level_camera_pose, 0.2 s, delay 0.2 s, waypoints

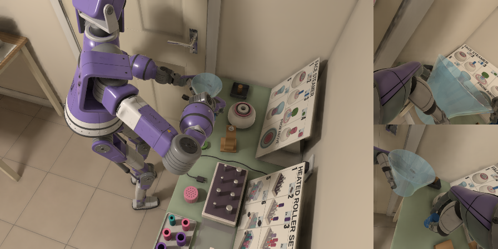R 94 1048 775, 0 100 0, 68 0 73, 14, tips 15 32 124, 24 62 125, 7 60 124, -10 42 57. L 61 1093 943, 61 28 -74, -77 0 -64, 92, tips 14 8 124, 21 -102 125, 4 -96 126, -12 -95 121. Base. Camera 1156, -2 82 57, 100 2 0
R523762444500600500568500573014t500500500i500500500m500500500r500500500 L515773486561528426423500436092t500500500i500500500m500500500r500500500 B500500500

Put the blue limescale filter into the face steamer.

R549754453500600500568500573001t502514496i498492498m500494498r499501499 L515773486561528426423500436077t502480503i500509502m500503500
